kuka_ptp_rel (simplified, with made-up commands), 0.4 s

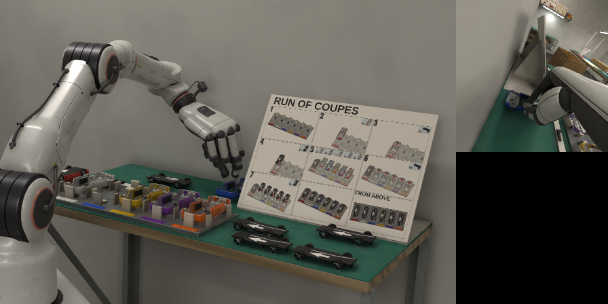R joints -42 47 57 -81 109 90, 696 323 54, 25 -9 -96, 28 -95 17, 2, tips 22 50 176, 23 83 178, 9 62 106, -14 57 94, -30 56 85. Torso joints 346. Base. Camera -260 -1224 497, 51 83 -21, 86 -51 5

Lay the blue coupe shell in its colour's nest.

PTP_REL {A1 -0.16, A2 -0.13, A3 2.88, A4 1.34, A5 -3.56, A6 3.66}
GRIP(1.7)
